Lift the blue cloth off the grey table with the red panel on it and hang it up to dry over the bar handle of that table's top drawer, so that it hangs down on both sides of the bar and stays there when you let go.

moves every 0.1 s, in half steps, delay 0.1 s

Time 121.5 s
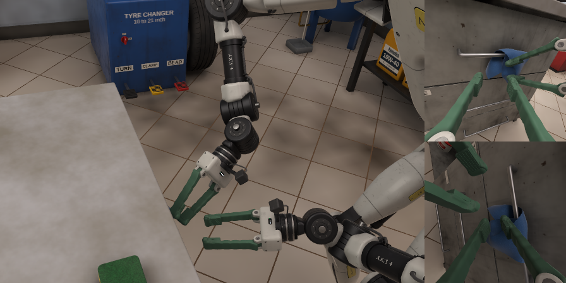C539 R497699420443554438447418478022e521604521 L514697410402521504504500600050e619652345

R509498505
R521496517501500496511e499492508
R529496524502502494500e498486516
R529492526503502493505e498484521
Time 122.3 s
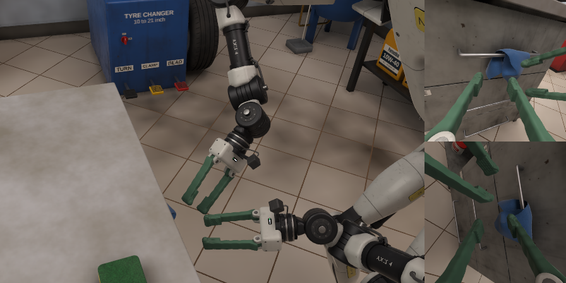C539 R510695431450565442436427474049e521596533 L514697410402521504504500600050e619652345

R546482537508498479500e516476560
R536488529506498483500e513482544
R520494516504500489500e508490524
R506498507
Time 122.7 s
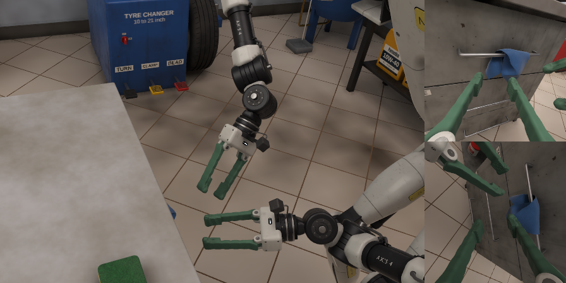C539 R517692438458572445429437471049e524593542 L514697410402521504504500600050e619652345

R501500503
hold
L500500500500500500508
L514498497
L535494492500500500519
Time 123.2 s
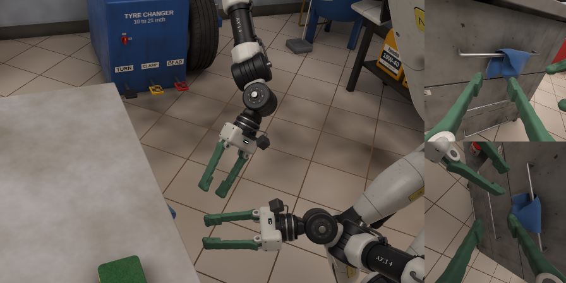C539 R517692438459573446428437470049e524593543 L514697410402521504504500600050e619652344

L556490489
L564486488502500501513e525504475
L560488489
L546492492
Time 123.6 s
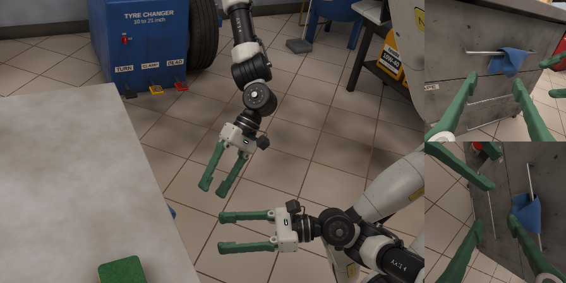C539 R517692438459573445428437470049e524592543 L526694408402521504504500600076e624653339

L526496495
L509498499
hold
L500500500
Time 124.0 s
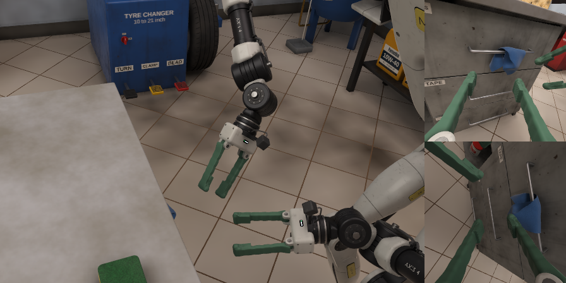C539 R517692438459573446428437470049e524593543 L531693407402521504504500600076e626653338

hold
hold
hold
hold
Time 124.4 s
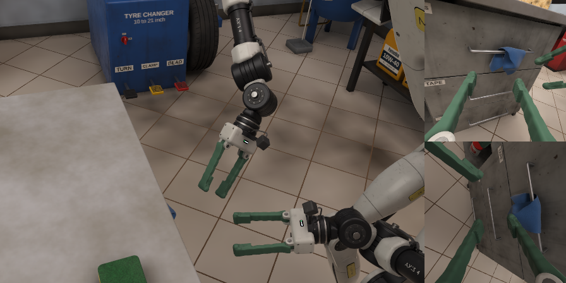C539 R517692438459573446428437470049e524593543 L531693407402521504504500600076e626653338

hold
hold
hold
hold
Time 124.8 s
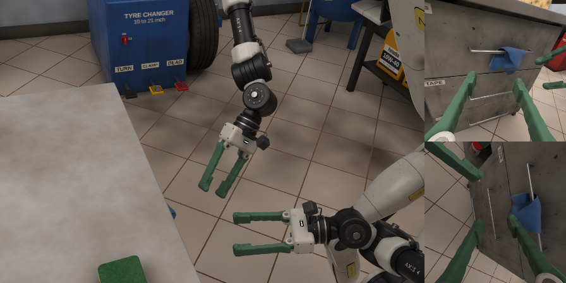C539 R517692438459573446428437470049e524593543 L531693407402521504504500600076e626653338

done
